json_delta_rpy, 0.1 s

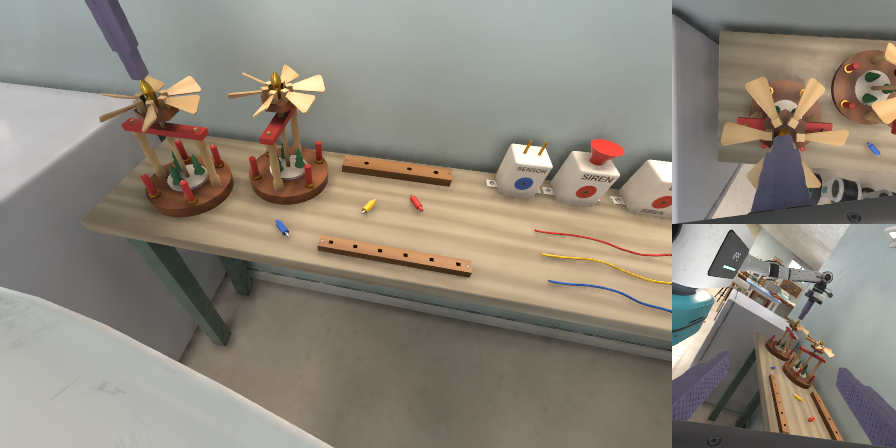R 327 -278 264, 8 99 -7, 90 -4 43, 128. L 477 541 259, 6 3 -100, 41 -91 0, 0. Base. Head 24 49. Camera 141 32 465, 60 27 -75, 41 -91 0

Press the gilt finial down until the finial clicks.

{"left": {"position": {"x": -0.7, "y": -0.4, "z": -2.1}}}
